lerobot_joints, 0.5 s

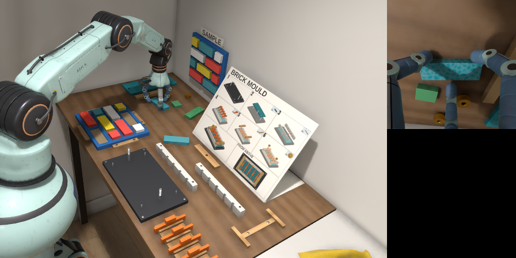R joints -30 64 53 -4 58 -38, 564 337 23, 0 0 -100, 34 94 -1, 62, tips 0 -39 146, 34 19 147, -34 19 146. Torso joints 292. Base. Camera -111 -809 844, 50 64 -58, 83 -56 9
{"j1.pos": -29.9, "j2.pos": 64.3, "j3.pos": 52.6, "j4.pos": -4.1, "j5.pos": 57.6, "j6.pos": -38.4, "grip.pos": 43, "thumb_x.pos": 0.0, "thumb_y.pos": -38.8, "thumb_z.pos": 146.4, "index_x.pos": 33.7, "index_y.pos": 19.3, "index_z.pos": 146.7, "middle_x.pos": -33.7, "middle_y.pos": 19.2, "middle_z.pos": 146.5, "t1.pos": 292.0, "forward.pos": 0.0, "left.pos": 0.0, "turn_left.pos": 0.0}

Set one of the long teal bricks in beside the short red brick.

{"j1.pos": -29.8, "j2.pos": 65.1, "j3.pos": 52.4, "j4.pos": -4.1, "j5.pos": 57.0, "j6.pos": -38.4, "grip.pos": 30, "thumb_x.pos": 0.0, "thumb_y.pos": -26.8, "thumb_z.pos": 146.4, "index_x.pos": 22.7, "index_y.pos": 13.3, "index_z.pos": 146.7, "middle_x.pos": -23.7, "middle_y.pos": 13.2, "middle_z.pos": 146.5, "t1.pos": 292.1, "forward.pos": -0.1, "left.pos": -0.1, "turn_left.pos": 0.0}
